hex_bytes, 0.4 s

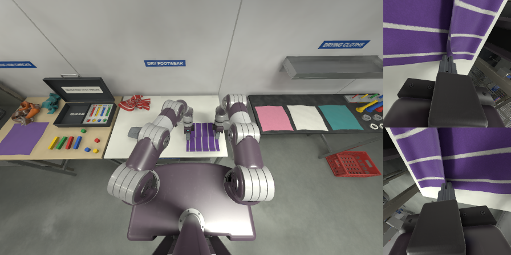R 193 879 419, -1 91 -41, 0 41 91, 2. L -28 881 413, -1 91 -42, 0 -42 -91, 2. Base. Head 0 60. Camera 1766, 0 87 50, 100 0 0

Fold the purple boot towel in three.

7FE8337B47C87F6807A3F8037C67B78517FC7FFA3B800800800800800
